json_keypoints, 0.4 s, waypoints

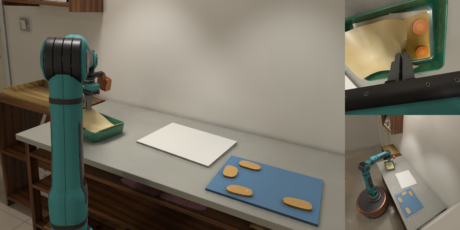R 574 317 113, 0 -1 -100, 24 97 -1, 3. Camera -574 -574 600, 87 35 -33, 40 -92 7
{"arm": {"points": [574.1, 318.5, 233.2, 571.1, 306.3, 113.3, 576.5, 328.4, 113.1]}}

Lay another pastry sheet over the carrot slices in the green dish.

{"arm": {"points": [587.9, 376.3, 175.9, 585.0, 364.9, 56.0, 590.4, 386.7, 55.9]}}
